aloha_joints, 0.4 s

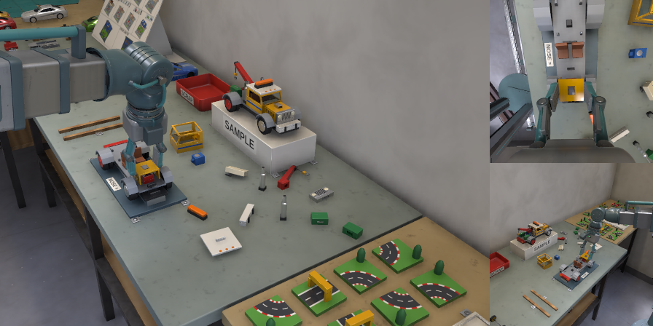R joints 56 80 52 49 15 -76 -76, 415 -441 80, 24 7 -97, 29 -96 0, 43. Torso joints 708. Base. Camera -474 -401 620, 82 -23 -53, -26 -96 1
[0.977, 1.394, 0.052, 0.049, 0.255, -1.325, -1.329, 0.45, 0.708, 0.000, 0.000, 0.000]

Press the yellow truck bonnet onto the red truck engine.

[0.984, 1.394, 0.052, 0.048, 0.256, -1.328, -1.335, 0.35, 0.708, 0.000, 0.000, 0.000]
